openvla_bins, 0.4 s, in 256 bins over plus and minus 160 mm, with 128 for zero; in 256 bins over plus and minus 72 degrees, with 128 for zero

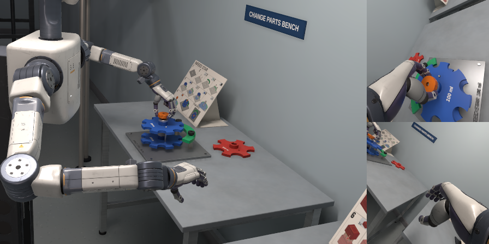R 14 203 1380, 25 70 67, 61 -66 45, 56, tips 15 11 125, 21 82 126, 4 82 125, -12 83 122, -27 85 109. L -91 -34 2129, -8 93 35, -94 -19 29, 42, tips 20 -17 124, 24 -74 125, 6 -75 125, -10 -43 56, -22 -42 51. Base. Camera 887, 8 -93 -35

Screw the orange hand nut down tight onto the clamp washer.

128 128 128 128 128 128 148 128 128 128 128 128 128 128 128 128 128 128 128 128 128 128 129 127 128 125 163 140 66 127 128 128 128 128 128 128 128 128 128 128 128 128 128 128 128 128 128
